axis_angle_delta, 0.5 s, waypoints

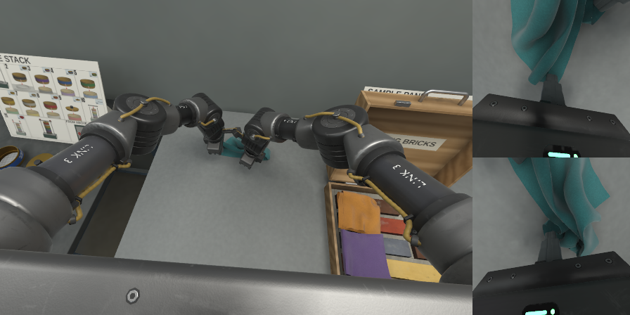R 594 -17 19, 23 6 -97, 87 -46 18, 0. L 640 106 19, 19 -9 -98, -98 6 -20, 0. Base. Head 4 57. Camera 120 5 778, 54 4 -84, 7 -100 0

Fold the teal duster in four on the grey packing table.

right position: 0.0 0.0 -0.1
left position: 0.1 -0.1 -0.3
base: 0.0 0.0 0.0
head: 0.1 0.1
